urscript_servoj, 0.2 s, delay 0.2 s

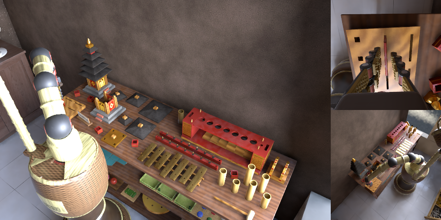R joints -45 48 26 60 0 45 -34, 546 514 87, 1 0 -100, 98 -18 0, 22. Torso joints 244. Base. Camera -657 -854 1422, 68 29 -67, 37 -93 -2
servoj([-0.7843, 0.8417, 0.4451, 1.0505, -0.0026, 0.7918, -0.5987])
rq_move(213)
set_torso([0.244])
set_base([0.000, 0.000, 0.0000])

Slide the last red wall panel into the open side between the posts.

servoj([-0.7840, 0.8416, 0.4453, 1.0505, -0.0031, 0.7908, -0.5988])
rq_move(255)
set_base([0.000, 0.000, -0.0001])
